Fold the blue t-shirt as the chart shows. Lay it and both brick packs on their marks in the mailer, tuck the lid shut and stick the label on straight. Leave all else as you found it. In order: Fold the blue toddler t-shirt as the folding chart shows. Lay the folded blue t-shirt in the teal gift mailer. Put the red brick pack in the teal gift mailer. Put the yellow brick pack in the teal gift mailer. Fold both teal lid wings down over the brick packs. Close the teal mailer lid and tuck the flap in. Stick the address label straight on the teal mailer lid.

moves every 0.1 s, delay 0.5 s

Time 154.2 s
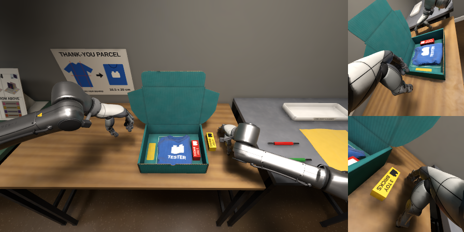C542 R565654370500600505500495600104t508483629i525620631m506620631r488620627e630599281 L447612351500600500423500436037t514476634i525422635m507422635r488422632e359571280 E500542

R481500499
R482500499r501500501
R481500499i500499500
R482499500
R490499499
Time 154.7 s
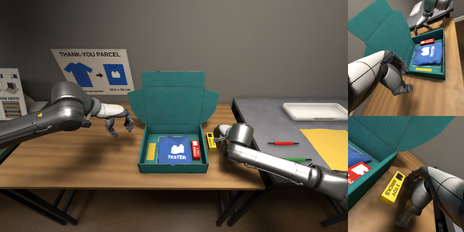C542 R557654370500600505500495600104t508483629i525620631m506620631r488620627e626603284 L447612351500600500423500436037t514476634i525422635m507422635r488422632e359571280 E500542

R497499499
Re500498502
hold
hold
R500500499t500502501i500501500m500499501r500497501
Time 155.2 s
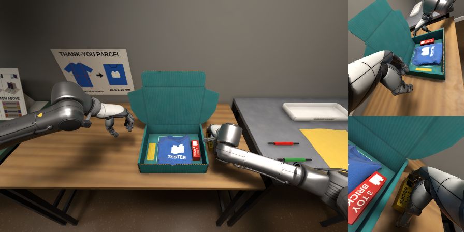C542 R549655370500600505500495600104t508483629i525619631m506620631r489620628e620606287 L447612351500600500423500436037t514476634i525422635m507422635r488422632e359571280 E500542

Rt500503502i500498502m500497502
Rt500504501i500499500m500499500
Rt500501500i500499500m500499500
Rt500502501i500498501m500498501r500498501
Rt499500500i500501500m500500501
Rt500505501i500498501m500499500
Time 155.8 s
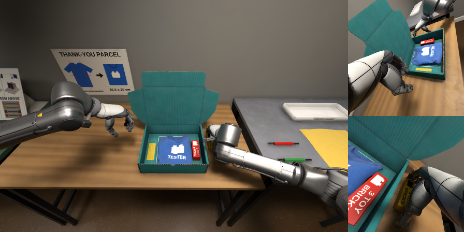C542 R548655370500600505500495600104t508484630i525619631m506619632r489619628e620606288 L447612351500600500423500436037t514476634i525422635m507422635r488422632e359571280 E500542

Rt500501501i500499501m500498501
Rt500499500i500501500m500499500
Rt499502501i500499501m500499501
Rt500509502i500494502m500496501
Rt500512502i500493502
